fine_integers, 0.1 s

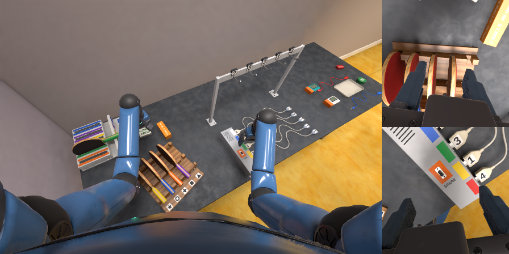R 500 -292 198, 0 0 -100, 0 -100 0, 94. L 533 256 238, 0 0 -100, 66 -75 0, 54. Base. Camera 100 2 977, 53 1 -84, 3 -100 0
50008,-29246,19849,-31413,1,4,9400,53251,25620,23814,29352,11130,-42,5400,0,0,0

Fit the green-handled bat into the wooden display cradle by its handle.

50022,-29247,19832,-31417,0,3,9400,53906,28138,23381,28329,13522,-42,5400,4,2,0
